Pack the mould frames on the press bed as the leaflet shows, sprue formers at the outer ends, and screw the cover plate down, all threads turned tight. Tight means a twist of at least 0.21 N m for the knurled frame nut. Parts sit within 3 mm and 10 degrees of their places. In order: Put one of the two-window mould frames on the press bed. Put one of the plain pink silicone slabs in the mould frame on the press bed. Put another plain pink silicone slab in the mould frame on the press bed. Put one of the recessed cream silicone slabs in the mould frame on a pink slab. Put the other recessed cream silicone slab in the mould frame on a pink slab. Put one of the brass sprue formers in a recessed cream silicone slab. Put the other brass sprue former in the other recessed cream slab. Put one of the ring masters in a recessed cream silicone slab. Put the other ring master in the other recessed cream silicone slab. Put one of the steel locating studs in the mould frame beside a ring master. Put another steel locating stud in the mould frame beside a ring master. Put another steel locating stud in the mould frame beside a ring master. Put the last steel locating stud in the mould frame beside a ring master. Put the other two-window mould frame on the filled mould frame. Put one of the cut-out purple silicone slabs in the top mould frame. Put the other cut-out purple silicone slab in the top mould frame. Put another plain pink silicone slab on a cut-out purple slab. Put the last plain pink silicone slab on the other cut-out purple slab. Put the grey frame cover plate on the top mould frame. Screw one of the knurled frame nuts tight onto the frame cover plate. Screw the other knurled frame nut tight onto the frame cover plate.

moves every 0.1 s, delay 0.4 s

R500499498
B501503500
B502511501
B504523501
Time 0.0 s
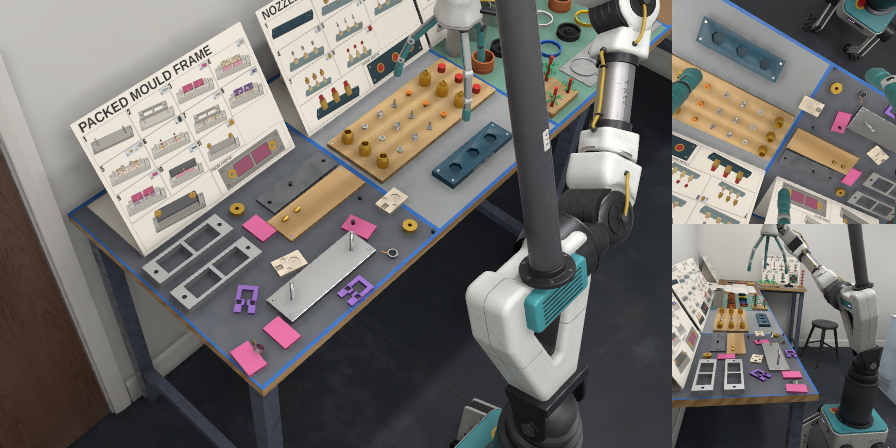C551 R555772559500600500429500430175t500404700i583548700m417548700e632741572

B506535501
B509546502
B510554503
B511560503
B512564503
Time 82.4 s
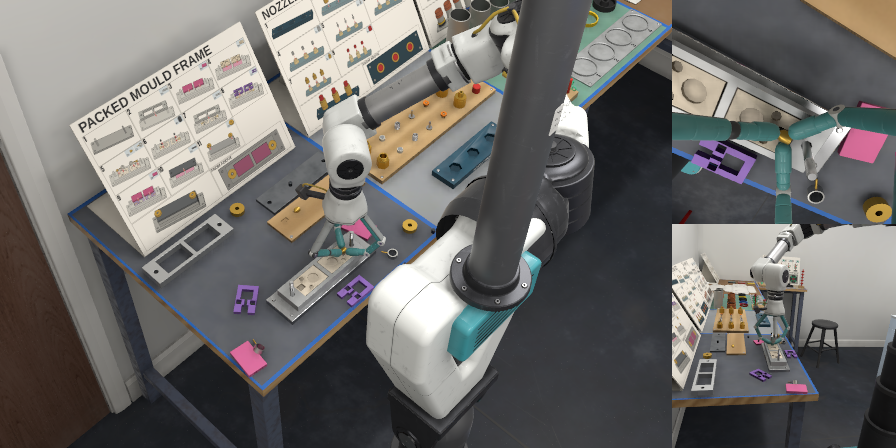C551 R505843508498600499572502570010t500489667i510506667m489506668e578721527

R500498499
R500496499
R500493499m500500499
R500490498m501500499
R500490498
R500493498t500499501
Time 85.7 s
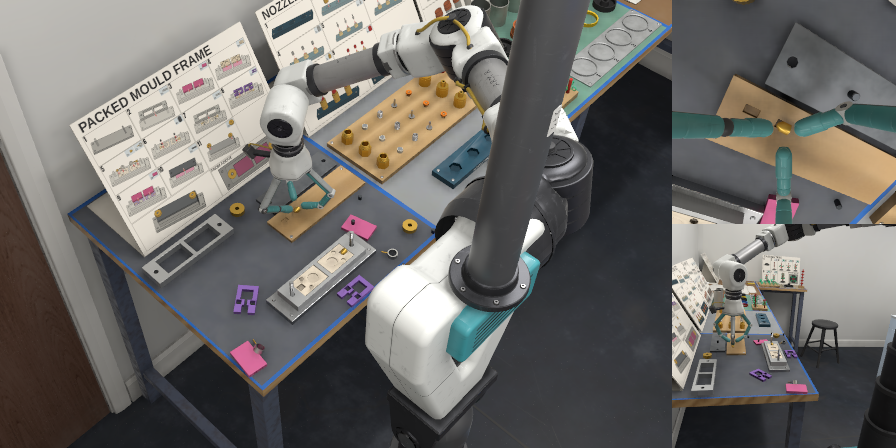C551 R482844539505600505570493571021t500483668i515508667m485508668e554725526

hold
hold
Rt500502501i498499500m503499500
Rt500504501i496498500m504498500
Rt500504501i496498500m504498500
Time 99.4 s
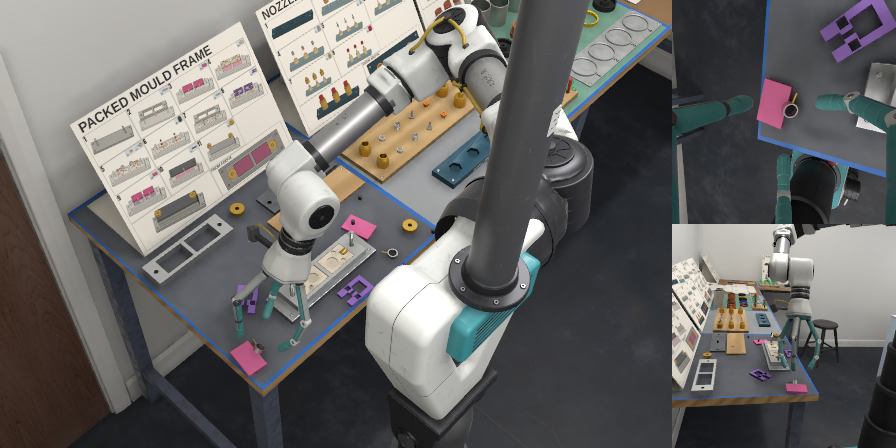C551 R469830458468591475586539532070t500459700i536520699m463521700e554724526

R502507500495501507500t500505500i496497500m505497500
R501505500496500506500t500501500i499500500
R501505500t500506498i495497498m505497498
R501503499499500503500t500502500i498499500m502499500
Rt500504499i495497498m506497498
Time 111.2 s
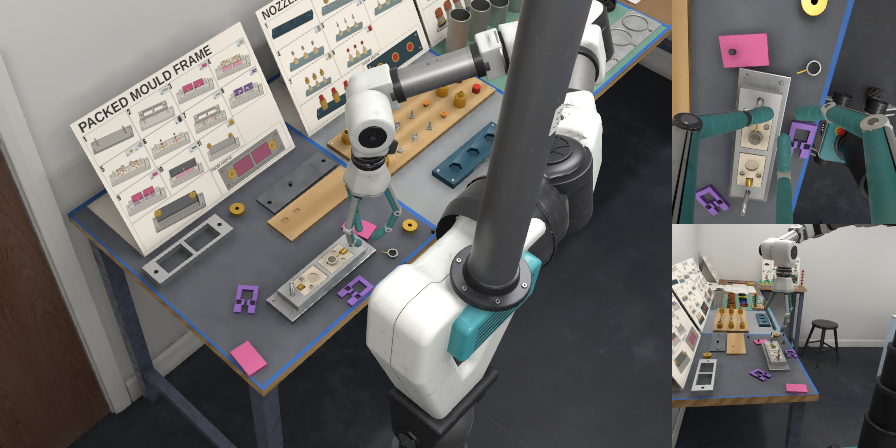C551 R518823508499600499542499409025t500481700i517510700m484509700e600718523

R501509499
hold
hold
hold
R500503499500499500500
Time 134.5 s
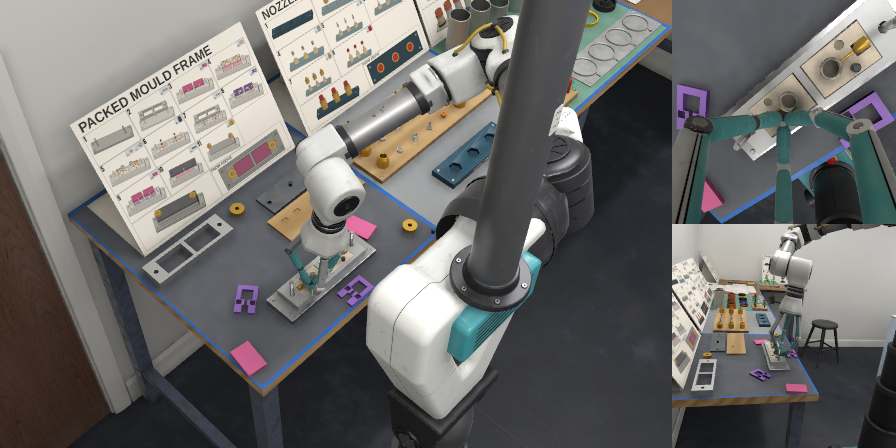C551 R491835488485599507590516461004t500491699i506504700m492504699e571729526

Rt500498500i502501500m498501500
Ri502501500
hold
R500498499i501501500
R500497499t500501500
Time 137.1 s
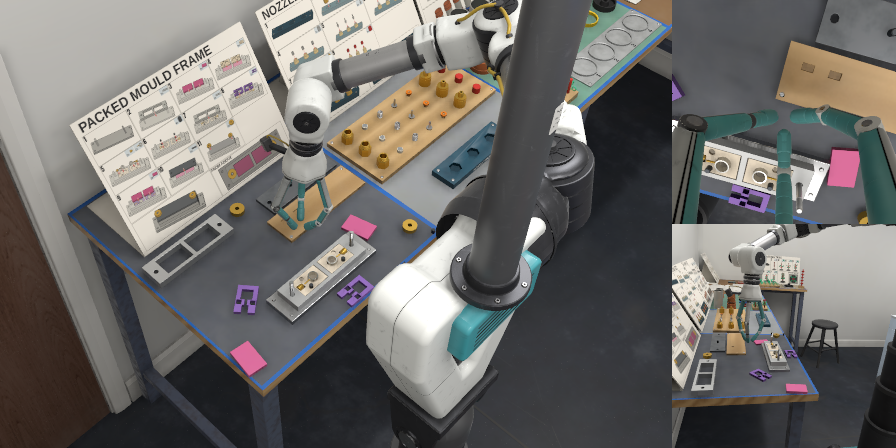C551 R485830521493600495585509552014t500486699i512507699m488507699e570721528

R492507541504463500500
R494509530503475500500
R497507517502487500500
R498502507502494500500
hold
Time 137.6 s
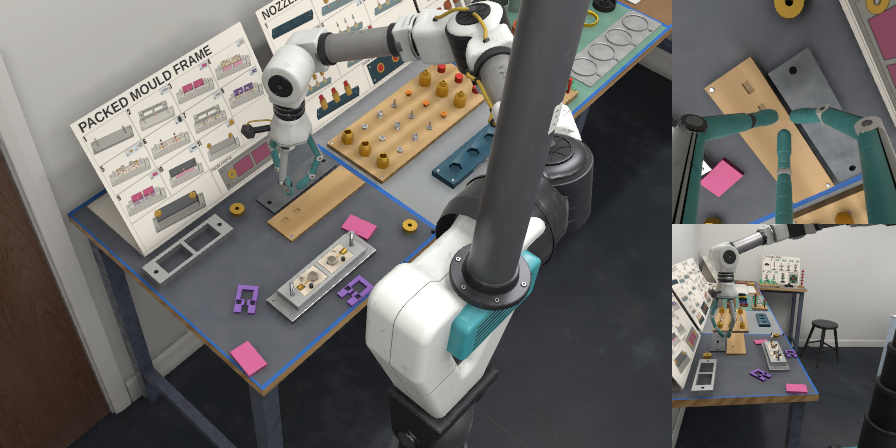C551 R480831547500600497521503598014t500486699i512507699m488507699e559723527

hold
hold
R501503499
R501508499500501501500
R501511499
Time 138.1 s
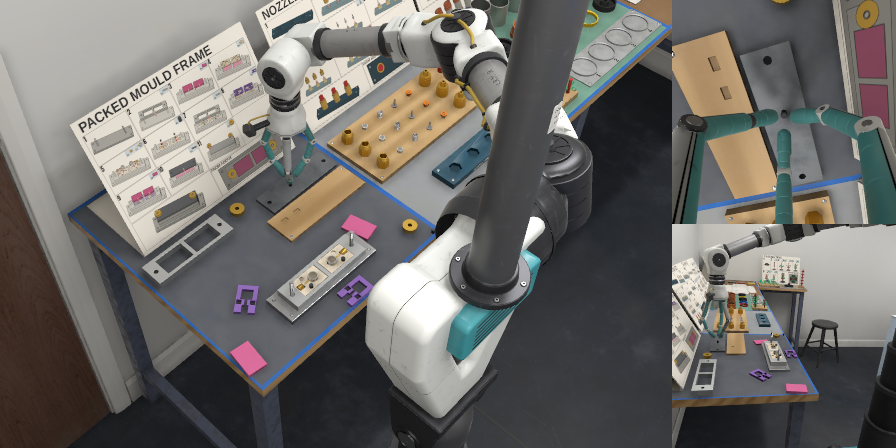C551 R478834556501600500497500600014t500486699i512507699m488507699e554725526

R500511499
R500508499
R500506499
hold
hold
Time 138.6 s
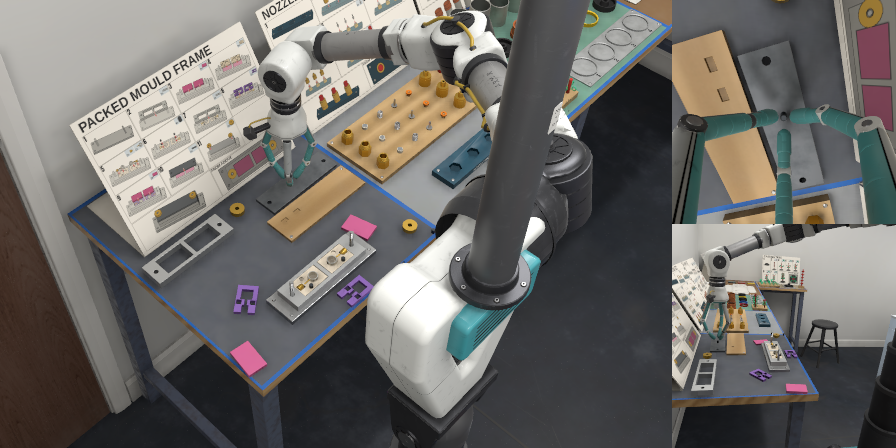C551 R478836556500600500498500600014t500486699i512507699m488507699e554727525

hold
Rt500502500i498499500m502499500
Rt500504500i496497500m504498500
Rm504498500
Rt500504500i496498500m504498500
Rt500504500i496498500m504497500
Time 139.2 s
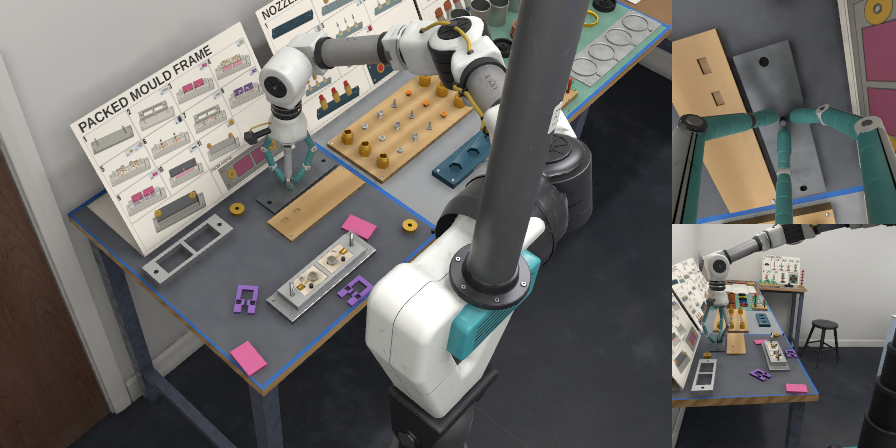C551 R478839556500600500498500600014t500486699i512507699m488507699e553728525

Rt500499500i499499499m501499499
Rt500503498i494497497m505497497
hold
Rt500504499
R500497498i495497499m505497499
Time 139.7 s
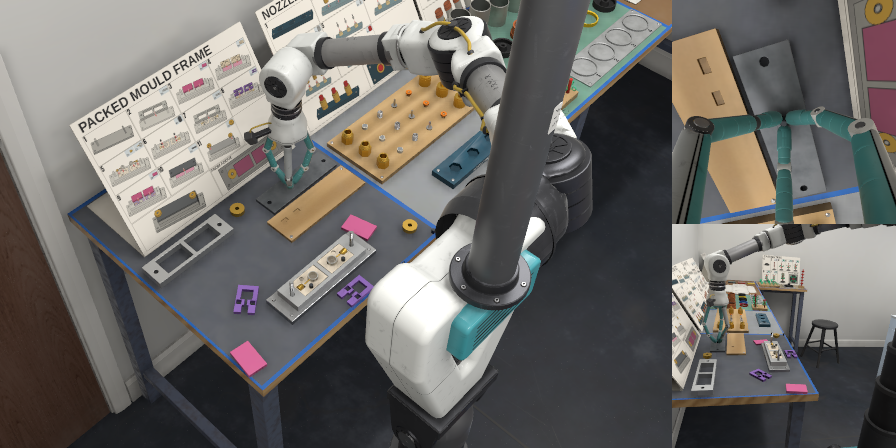C551 R478839556500600500498500600005t500491700i508504700m492505700e553728525

R500495498
R500493498
R501491496
R502487487499498500500
R503484474498495500500
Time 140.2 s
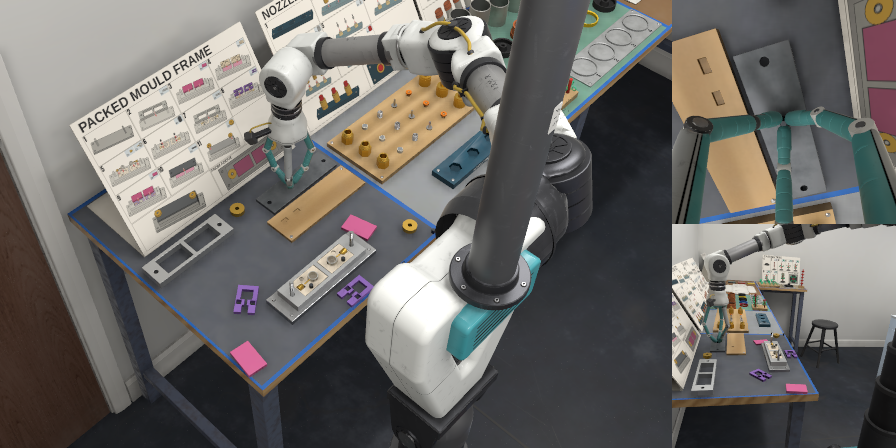C551 R478839556500600500498500600004t500491699i507504699m493504699e553728525

R504485459497492500500e512488505
R506488447496489499500e514490504
R507492440496488499500
R507494438495487499500
R507495438495487499500
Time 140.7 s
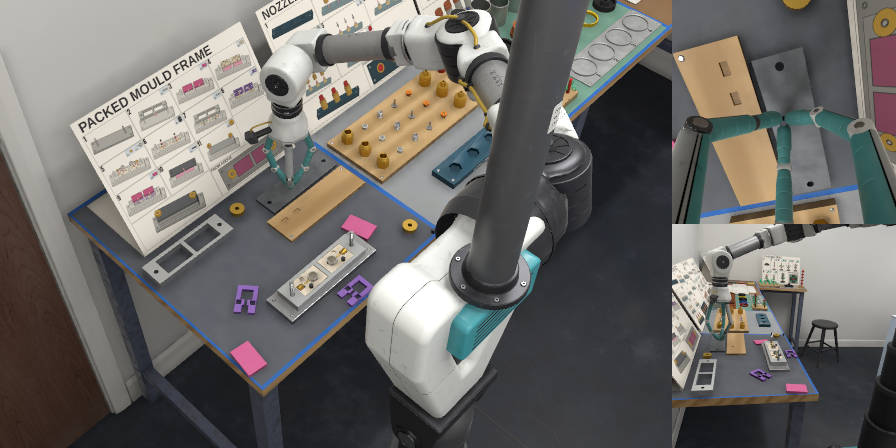C551 R479835553499600499496501600004t500491699i507504700m493504700e556726526

R507494438495487498500
R507494438495488498500
R506495438495488498500
R506496439495488498500
R506498441495488498500
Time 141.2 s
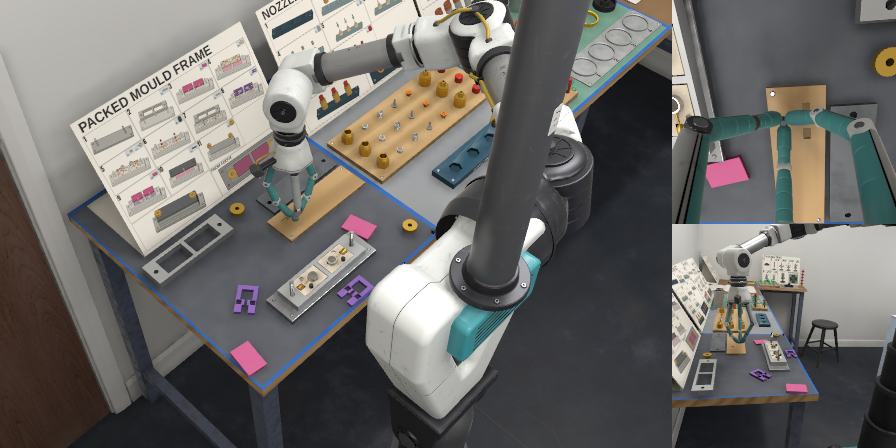C551 R481832526501600493477507597004t500491699i507504700m493504700e561723527

R505502451497491499500e490504498
R504506463498493499500e492505498
R502506478e495503499
R502503489
R501500496499500500500
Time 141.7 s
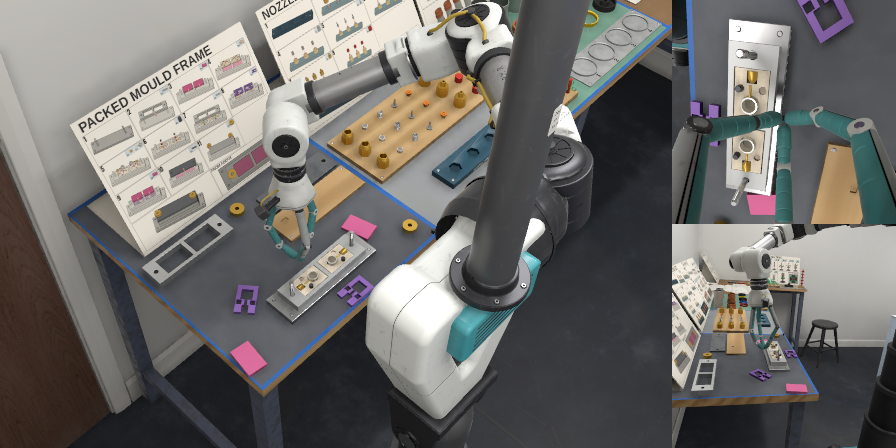C551 R484831500506599487460514591004t500491699i507504700m493504700e560723527

hold
hold
R499501499
R499502499500500499500
R499503499
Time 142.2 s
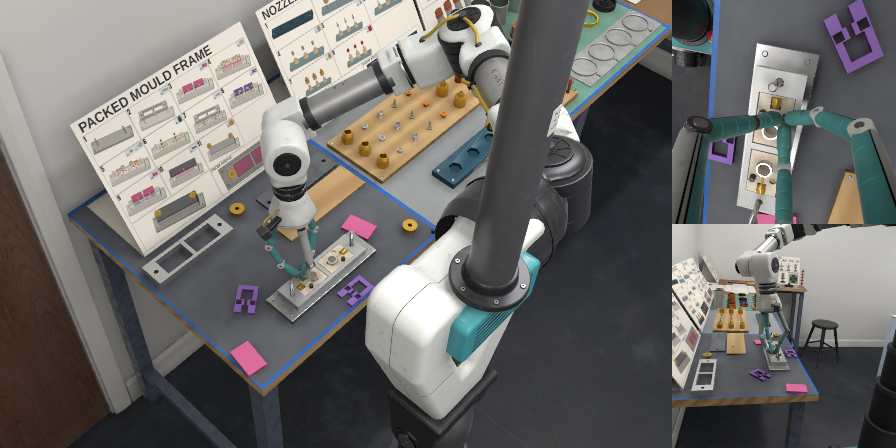C551 R485833492507599486456515589004t500491699i507504700m493504700e557724527

R499503499
R500503499
R500502499
hold
R500500500
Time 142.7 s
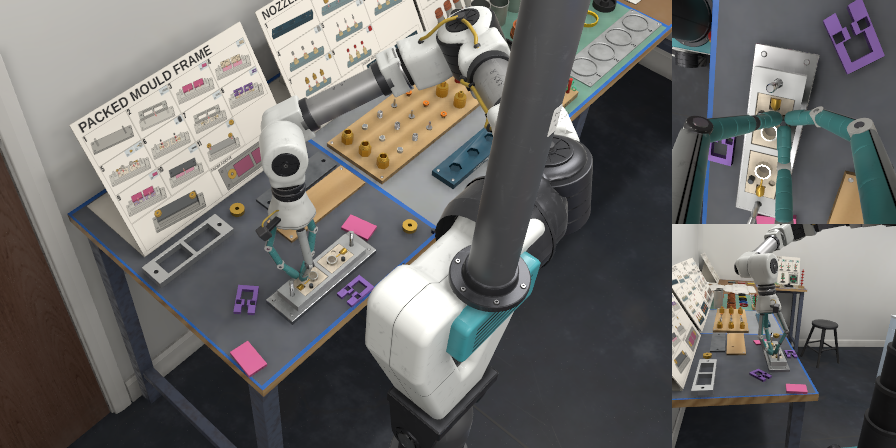C551 R485834492507599486456516588004t500491699i507504700m493504700e557725526

hold
hold
hold
Rt500503499i496499498m503497498
Rt500501500i499500500m501499500
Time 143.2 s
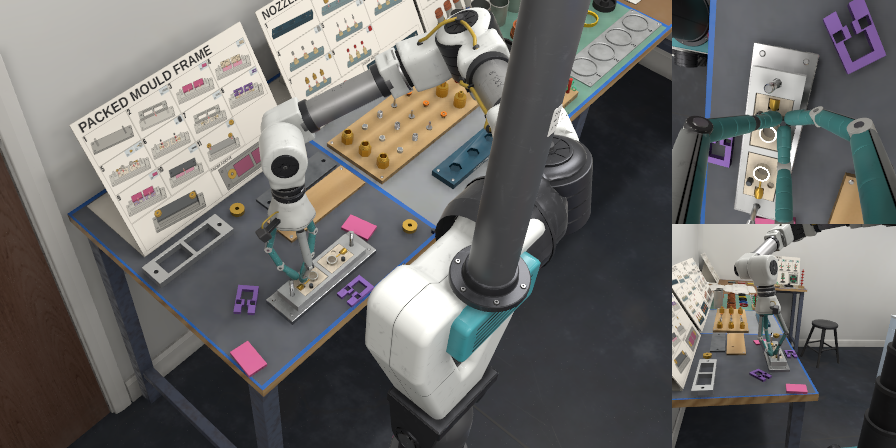C551 R485835493507599486456516588004t500491699i507503700m493504700e556725526

Rt500499500i501500500m499500500
Rt500499500i501501500m499501500
Rt500498500i502501500m498501500
hold
Rm499501500
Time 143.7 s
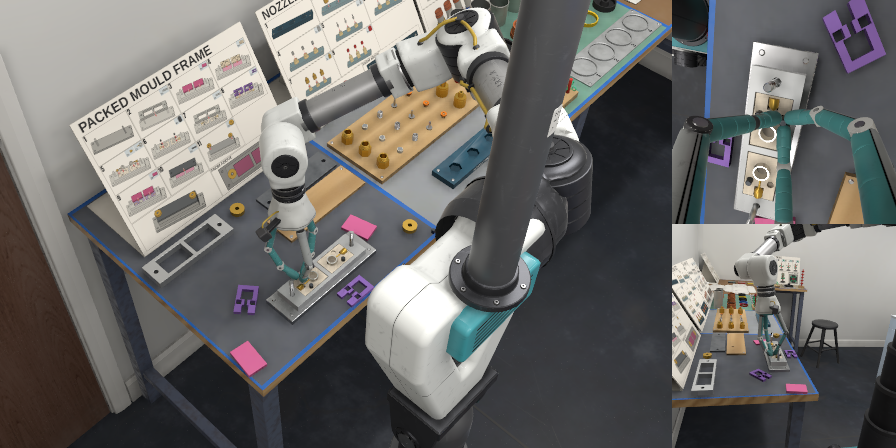C551 R485835493507599486456516588005t500490699i508503699m492504700e557725526

R500497498t500501500i502501501
R500495498
R500491498i502501501
R500489499i501501500m499501500
R500491499i500501500
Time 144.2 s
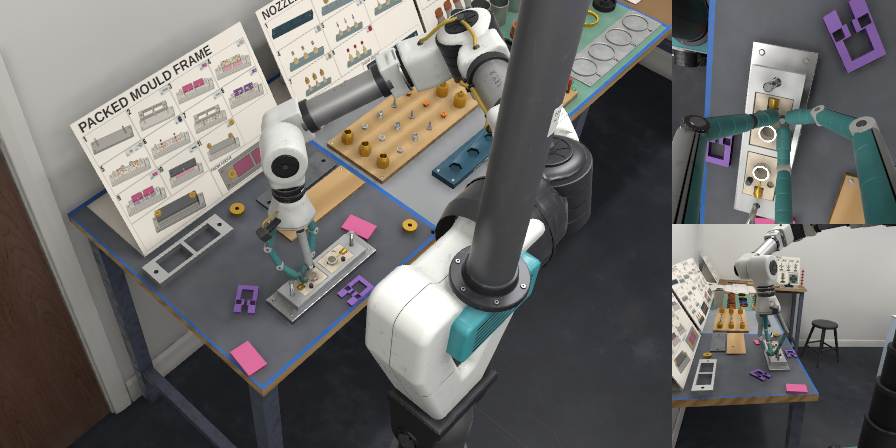C551 R485835493507599486456516589008t500488700i509503699m491505699e557725526

Rt500499500
Ri500501500
hold
hold
R510488503501499501500t500498500i502501500m498501500
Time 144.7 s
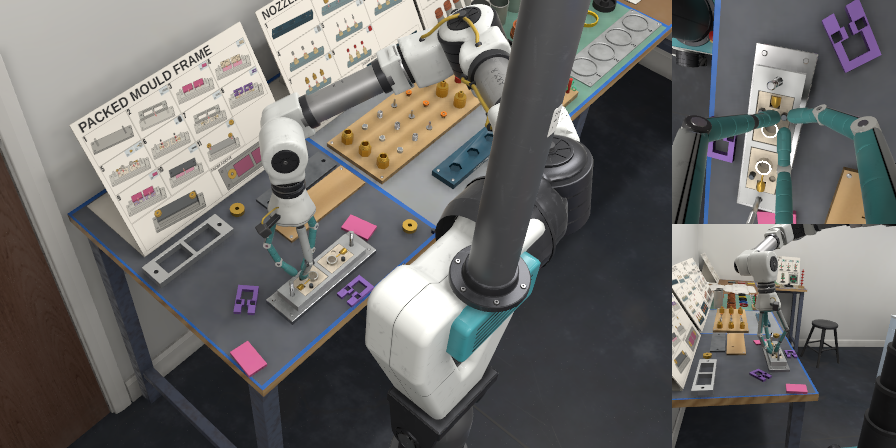C551 R485832493507599486456516589010t500489699i510505700m490506699e557724527

R523480509
R542478519503499502500
R557485526503499502500
R567492531504499502500
R570496533504499502500e576486491
R570498533504498501500e576486486
R570499532504498501500e574486481
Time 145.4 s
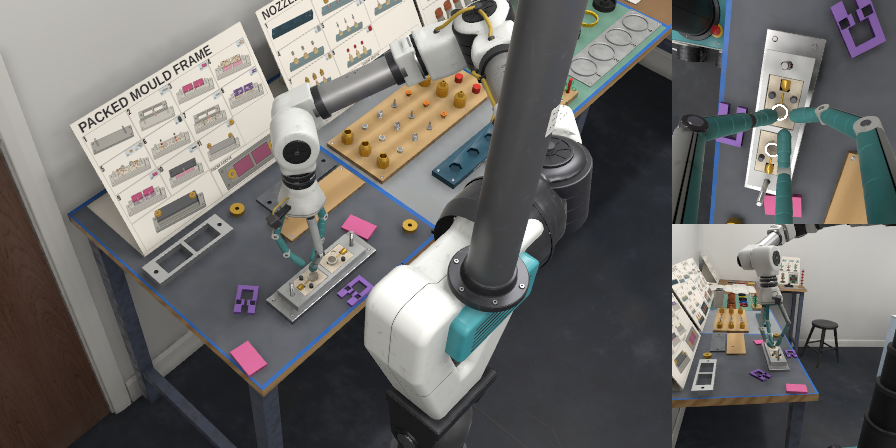C551 R491827496506599487455514588015t500486700i512507700m488507699e566721528

R571500532505498501500
R570501532505499502500
R567507531505499502500
R561516528504499502500
R545525521
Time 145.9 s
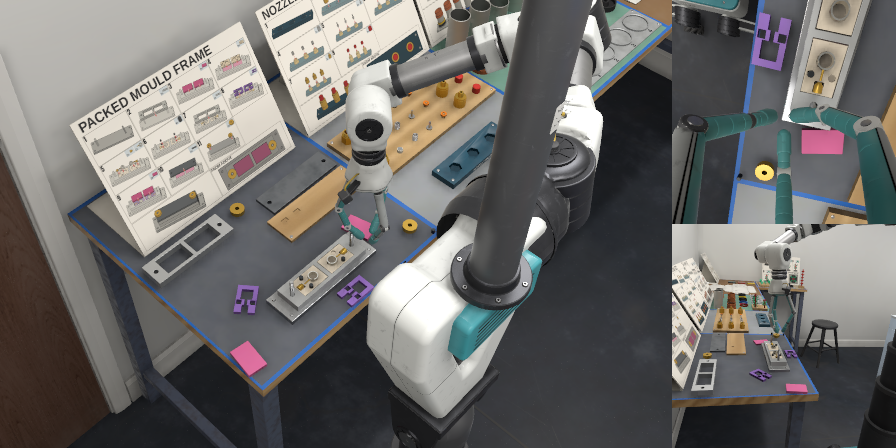C551 R521825511503600493453507588015t500486700i512507700m488507699e598714524

R528529512
R511521504
R503511500
R500502499501500500500
hold
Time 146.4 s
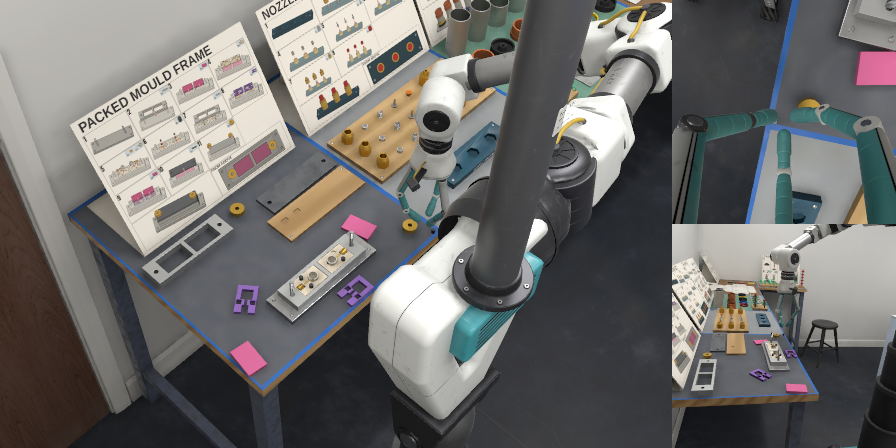C551 R548830524500600499451500587015t500486700i512507700m488507699e623712512

hold
R501503499
R501507499
R501510499
R500510499
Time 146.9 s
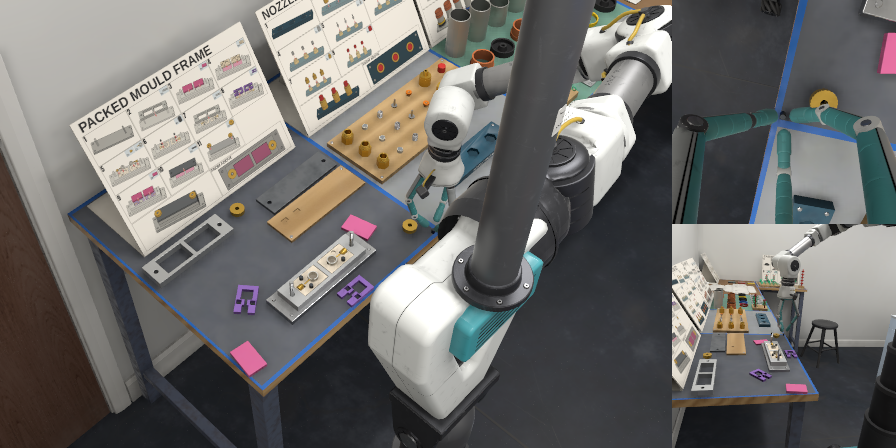C551 R551836526500600500451500587015t500486700i512507700m488507699e623712512

R500508499
R500506499
R500503499
hold
hold
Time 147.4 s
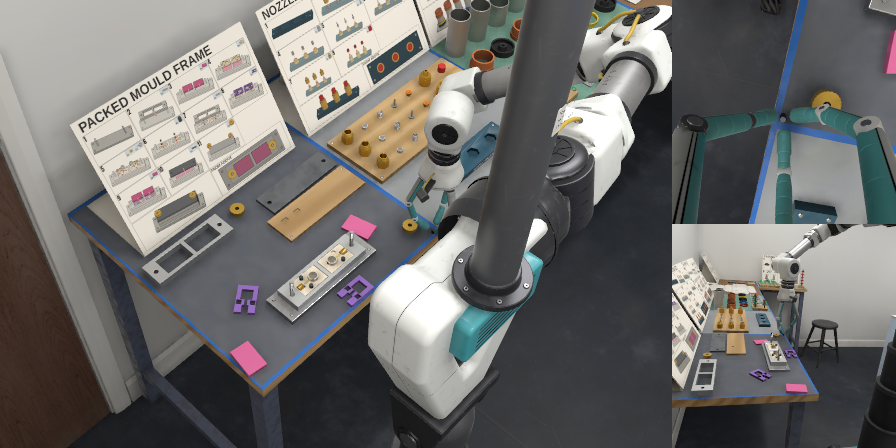C551 R552839526500600500451500587015t500486700i512507700m488507699e622713513

hold
Rt500505500i494497499m504498500
hold
Rt500505500m504498500
Rt500505500i496498500m504497500
Rt500502499i498499499m502498499
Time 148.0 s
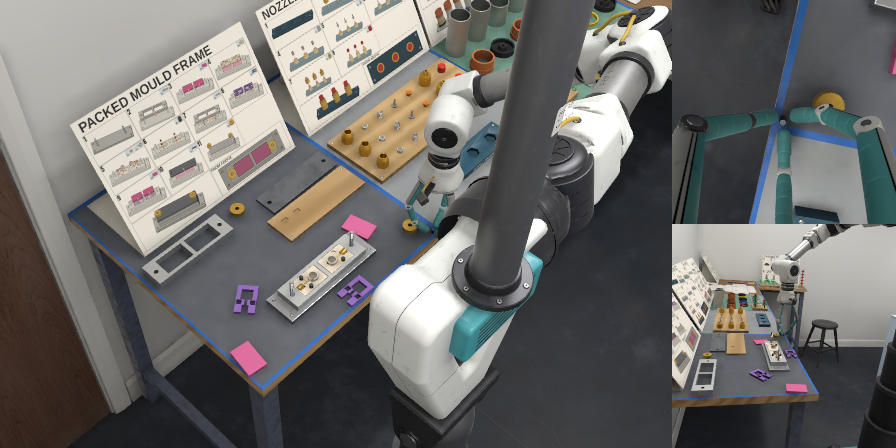C551 R552841526500600500451500587015t500486700i512506700m488507699e621714513

Rt500504498i495497498m505497498
R500498498m505497497
R500497498
R500494498t500503499
R500492499
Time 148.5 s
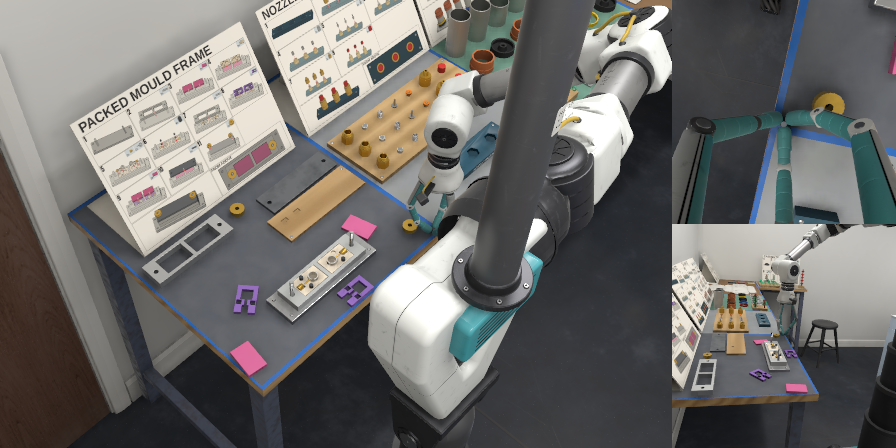C551 R552841526500600500451500587005t500491700i507504699m491505700e621714513

R500485499
R499474498
R494462496499496499500
R486453493498491499500
R473454490497485498500
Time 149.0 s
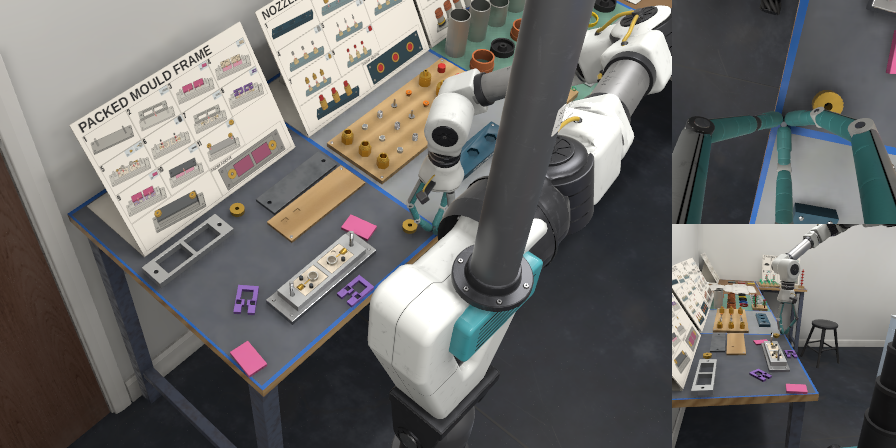C551 R552840526500600500451500587004t500492699i507504699m492505699e621714513

R460462486497483497500e475496517
R450475482497481496500
R444486480497482496500
R442495479496482496500
R441498478496482497500
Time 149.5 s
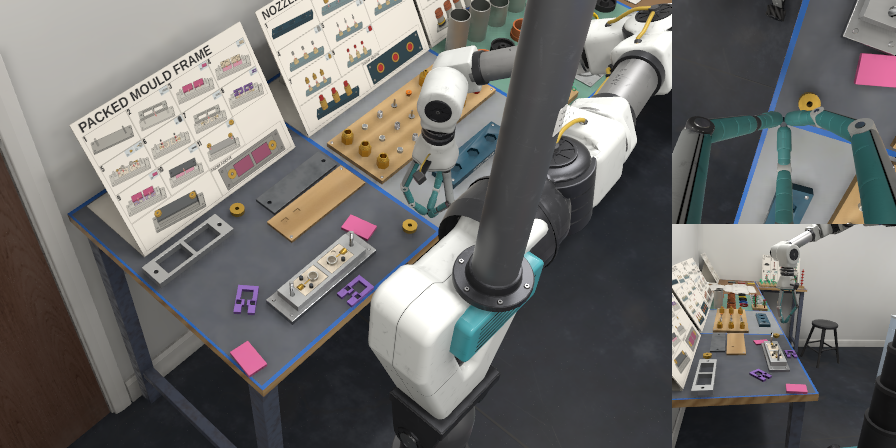C551 R546823524501600498442502581004t500492699i507504699m492505699e624711511

R442501478497481497500
R442503478498481497500e432506517
R446511479498482497500
R452522482498484497500
R465531486499488498500
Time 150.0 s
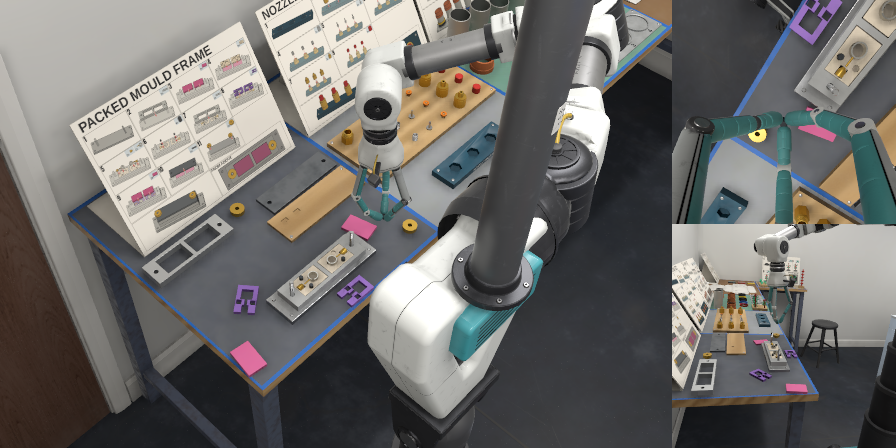C551 R522819516508600494422510562004t500492699i507504699m492505699e601712523

R479533491500493499500
R491526495500497500500i495497498m505498499
R498514497
R500505499
hold
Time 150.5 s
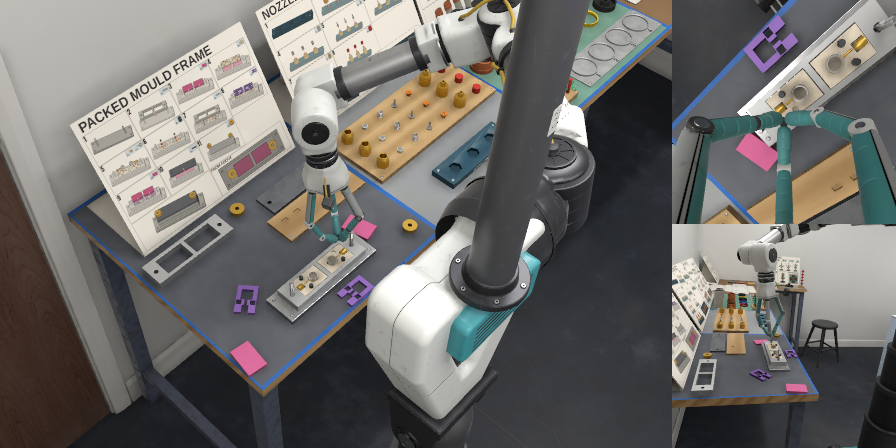C551 R503826509514599493411515543004t500492699i507504699m492505699e572717528

hold
hold
R499500498501500500500
R499502497502500500500
R499503497
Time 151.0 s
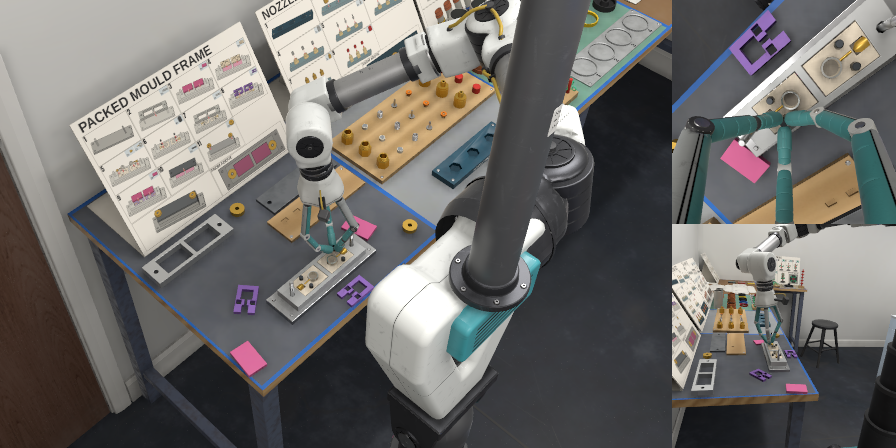C551 R501833508514599494410516540004t500492699i507504699m492505700e568721528

R500503498
R500502499
R500502499
hold
hold
hold
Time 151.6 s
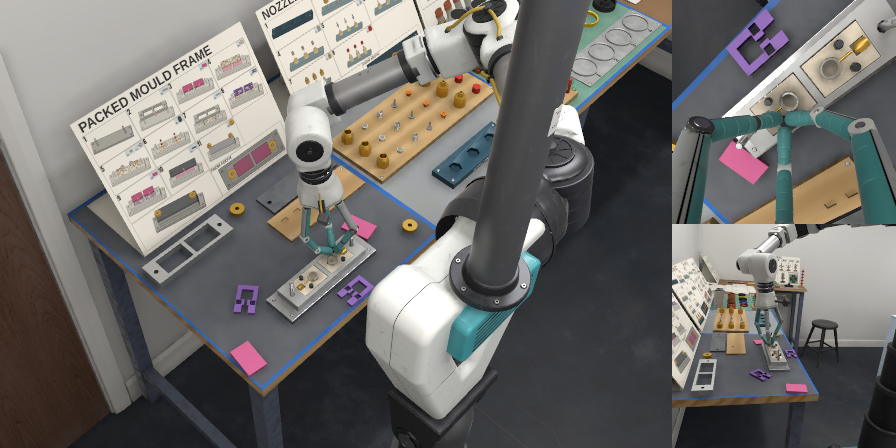C551 R500834508514599495410515540004t500492699i507504699m492505700e567721528

Rt500501500i497498499m502499499
Rt500499500i500500501m501500500
Ri501501500m499501500
Rt500499500i501501500m498501500
Rt500499500i502501499
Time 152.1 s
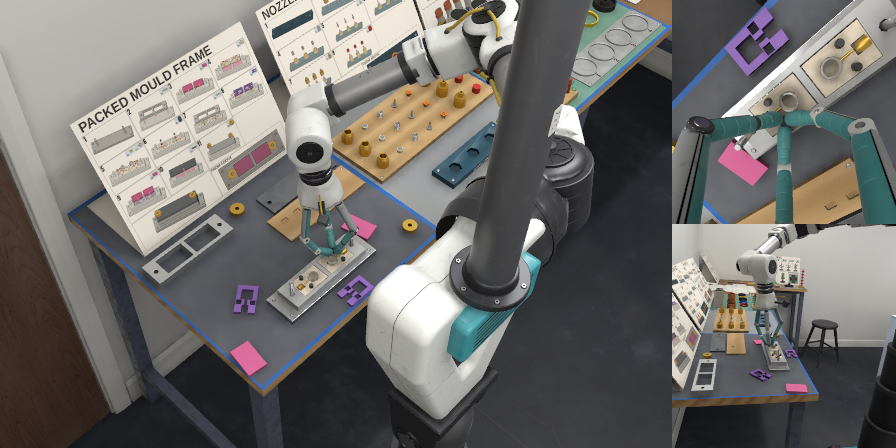C551 R500835508514599495410515540004t500492699i507504699m492505699e567722528

hold
Rm499501500
R500496499
R500493499m498501501
R499489499m500500501
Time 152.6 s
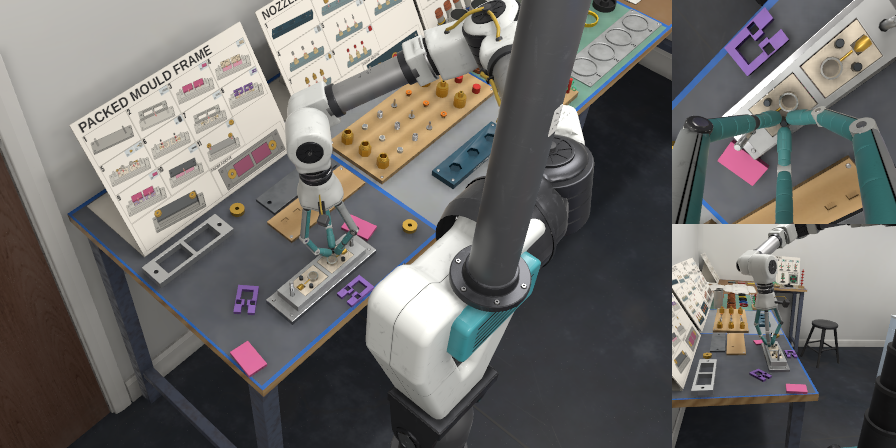C551 R500835508514599495410515540007t500490699i509505699m491506699e567722528

R500490498t500499500i500501501
R500493498m501499500
Ri500501500
hold
R500498499
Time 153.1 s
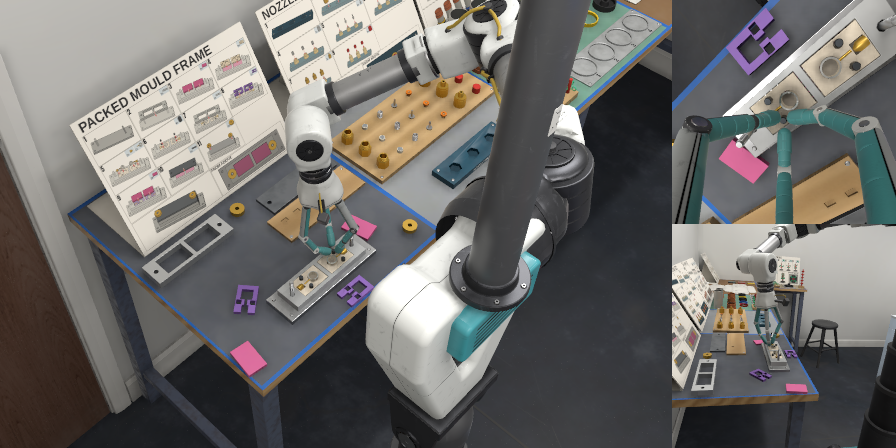C551 R500833508514599495410515540010t500489699i510505699m489507700e567721528

Ri501500500
hold
R498499499501501500500t500497500i502501500m498501499
R492499499501510500500t500492500i507504500m493504499
R483500500501521501500t500487500i511506500m488507500
R475501500501535502500t500484500i514508500m486508500
R470501501501545502500t500484500i515508500m485508500e487507498
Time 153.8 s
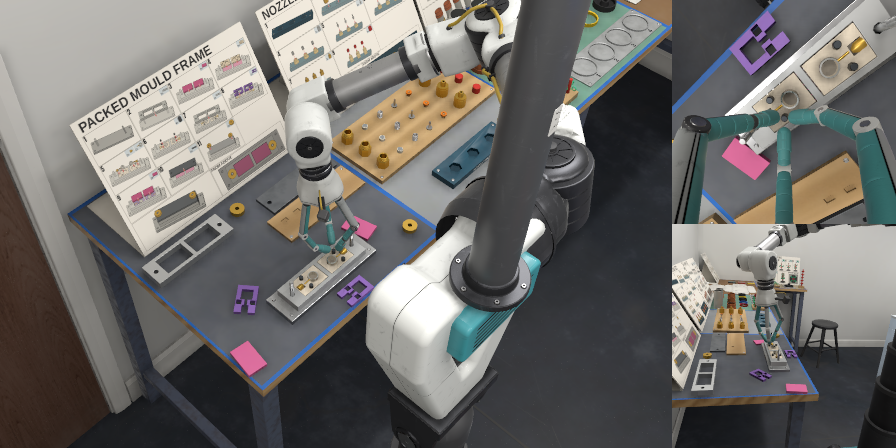C551 R500831508514599495410515540011t500488700i510506699m490506700e568720528

R467501500501550502500t500484500i515509500m485508500e487506498
R466501501502552502500t500484500i515509500m485509500e486505498
R466501500503553502500t500486500i513508500m487508500
R466501500503554501500
R466501499503553501500i504502500
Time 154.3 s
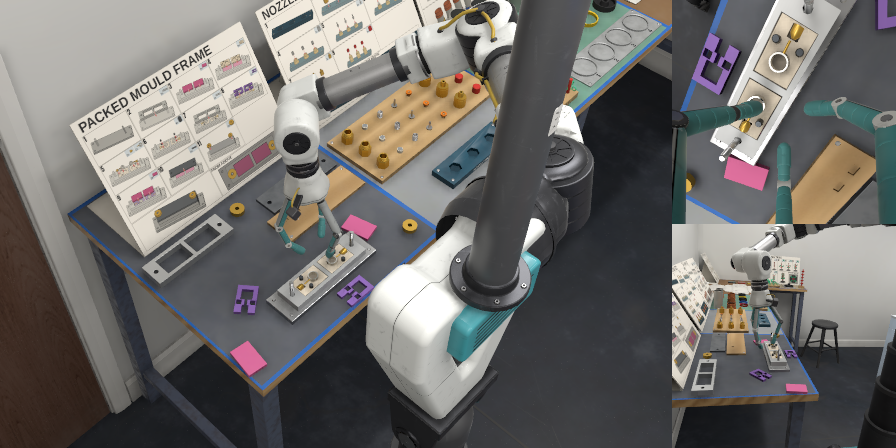C551 R491832508510599491435513575054t500466700i529516699m471517699e564722527

R466501500503553501500
R466501499503553500500
R465501499503554500500
R465501499502554500500
R465501499502553499500e473502493
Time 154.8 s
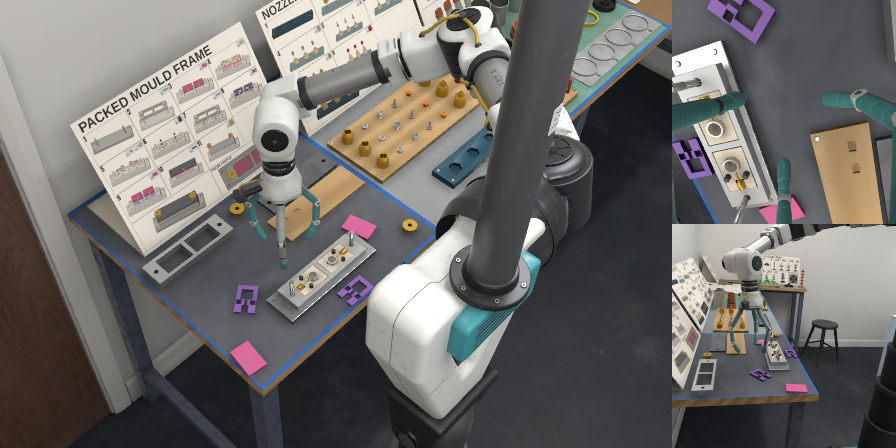C551 R476833509501600490507509599088t500450700i544525699m456526699e557725526

R465501499502553499500
R464501499502553499500
R464501500502553498500
R465501500502554498500
R465501499501554498500
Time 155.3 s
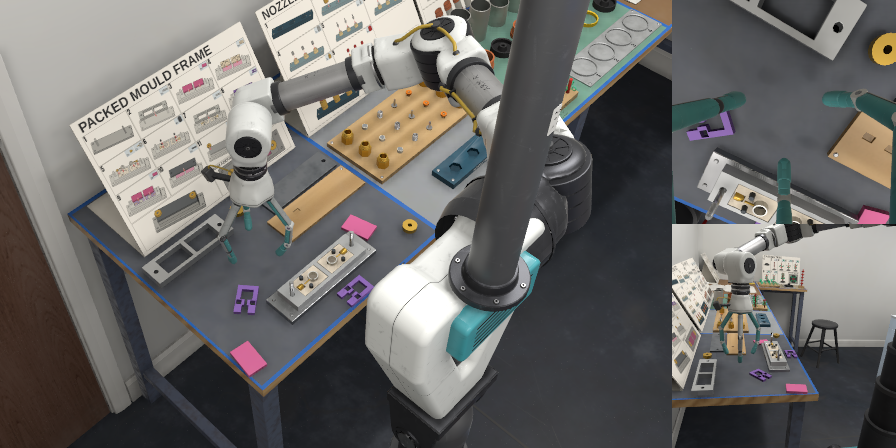C551 R460834510496600495576506564088t500450700i544525699m456526699e546727524

R465501499501553498500
R465501499501552498500
R466501500500549498500
R470500500500541499500
R475500500500530499500
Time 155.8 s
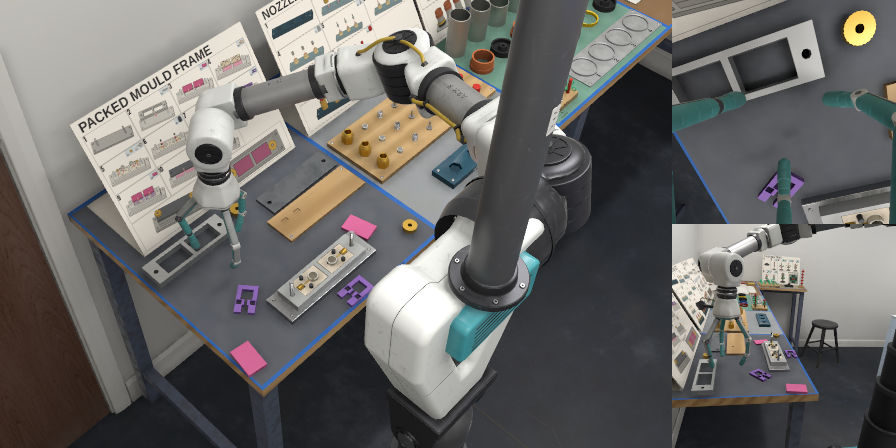C551 R445835510497600500599503490088t500450700i544525699m456526699e531729518

R485499499501517500500
R493499499
hold
hold
hold
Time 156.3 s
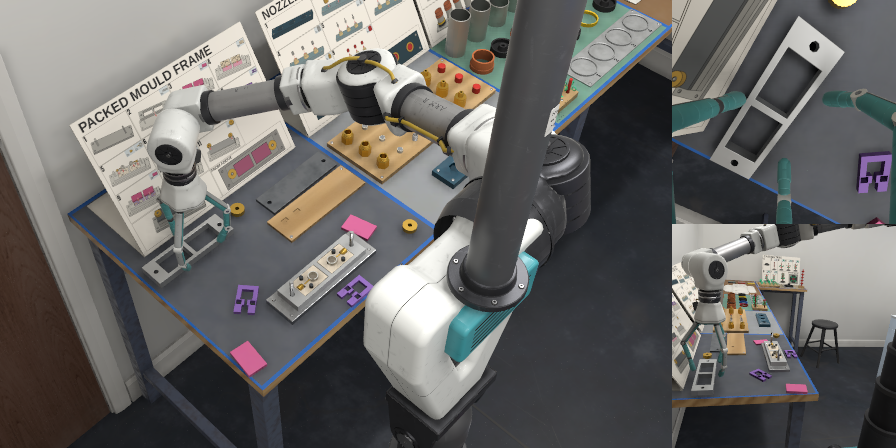C551 R432836511500600500575499434088t500450700i544525699m456526699e517732509

R501503499500500500500
R501508499
R501511499
R500511499
R500508498
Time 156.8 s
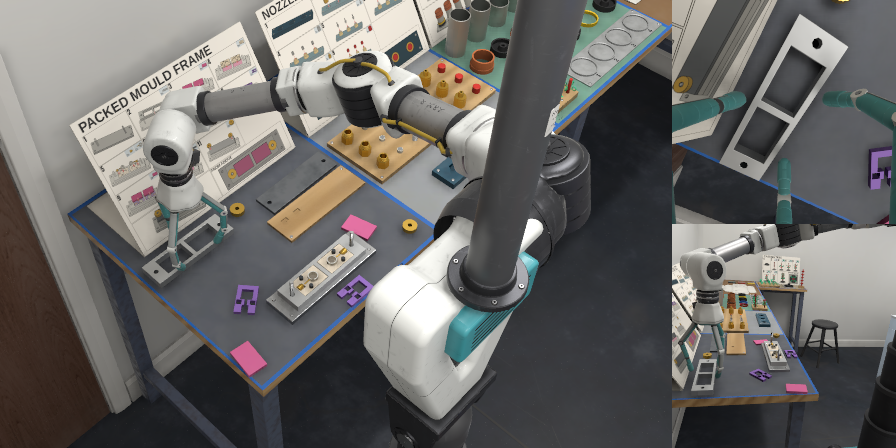C551 R431836511500600500572500431088t500450700i544525699m456526699e515733508

R500506498
hold
hold
hold
hold
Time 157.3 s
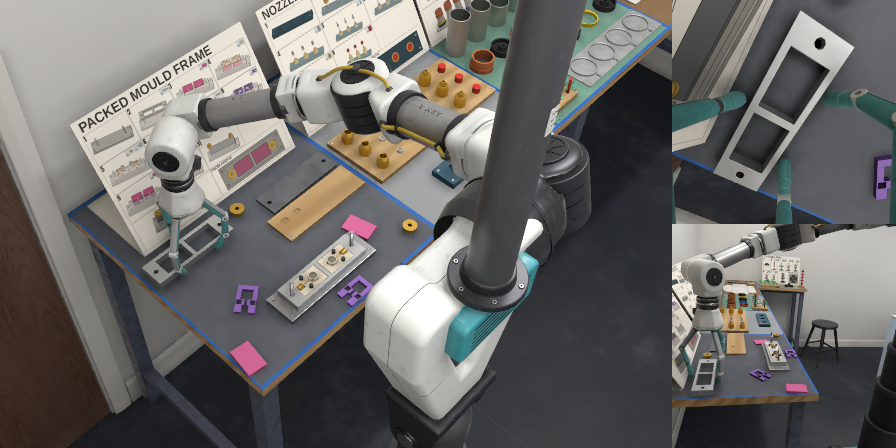C551 R431840511500600500572500431088t500450700i544525699m456526699e514735507

Rt500506500i495497500m505497500
Rt500511500i490494500m510494500
Rt500512500i490494500m510494500
Rt500503500i497498500m503498500
Rt500507498i493495498m507495498
Rt500513497i487490497m513491497
Rt500514497i487490497m513490497
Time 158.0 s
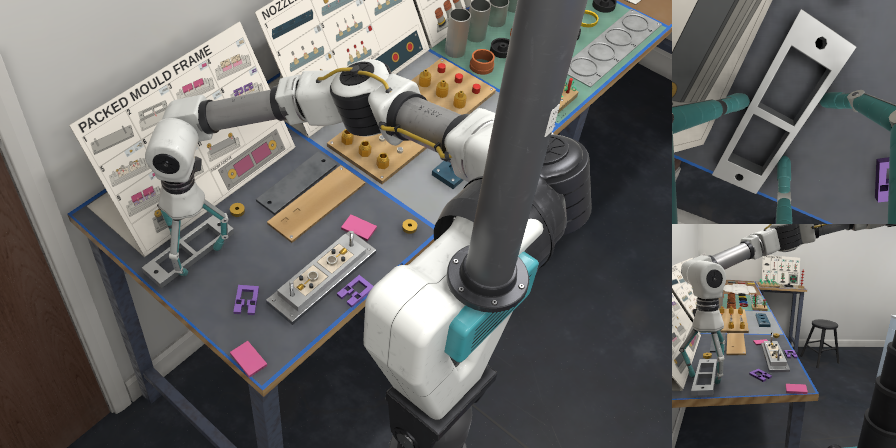C551 R431841511500600500572500431077t500455700i539523699m461523699e514736506

R500496499t500519498i488488498m512488498
R500494499t500519497i491487498m508488498
R500491499t500517498i493487498m507487498
R506487497i494487498m506487498
R516482495
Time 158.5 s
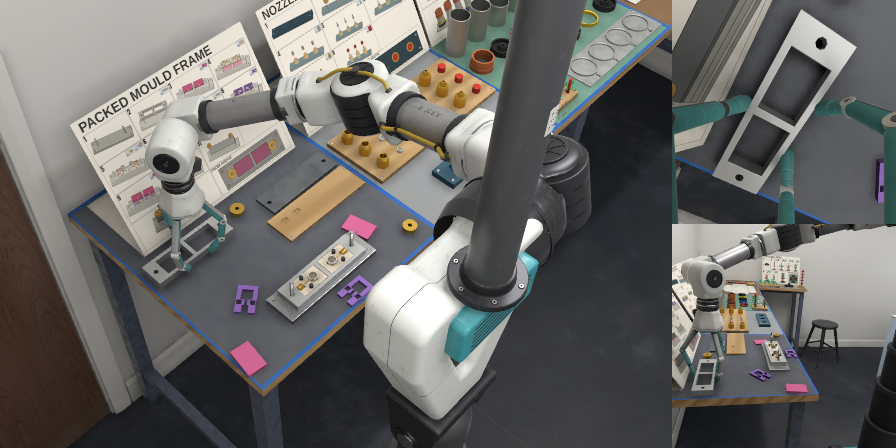C551 R431841511500600500572500431064t500457699i530521698m470521698e514736506

R529479492i495486498m505486498
R542479490
R551481487
R555482487i496487498m504487498
R556483486
